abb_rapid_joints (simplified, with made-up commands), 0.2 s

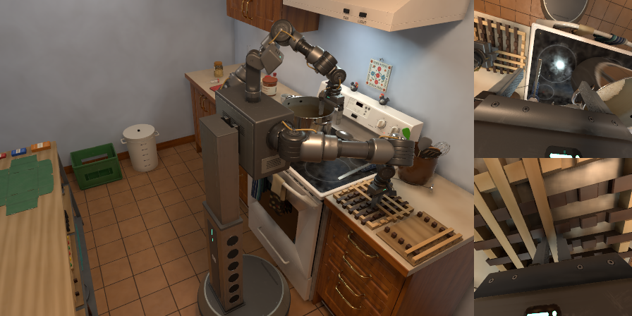R joints 90 38 -123 89 -57 1 53, 530 -336 927, 0 0 -100, -100 2 0, 15. L joints 142 -8 -125 96 -40 47 -160, 455 -29 1272, 0 0 -100, 0 100 0, 110. Torso joints 867. Base. Camera -607 -1104 2000, 39 74 -55, 88 -47 -1
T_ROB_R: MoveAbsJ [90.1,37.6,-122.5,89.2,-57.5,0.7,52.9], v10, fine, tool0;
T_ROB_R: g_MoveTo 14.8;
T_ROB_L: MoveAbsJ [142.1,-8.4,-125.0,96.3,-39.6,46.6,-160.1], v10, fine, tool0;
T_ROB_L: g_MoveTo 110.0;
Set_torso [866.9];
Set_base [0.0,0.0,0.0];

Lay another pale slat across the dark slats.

T_ROB_R: MoveAbsJ [88.6,36.9,-122.9,87.2,-56.4,0.9,51.9], v40, fine, tool0;
T_ROB_R: g_MoveTo 0.0;
T_ROB_L: MoveAbsJ [141.7,-8.9,-125.5,94.9,-39.6,47.4,-160.8], v30, fine, tool0;
Set_torso [864.9];
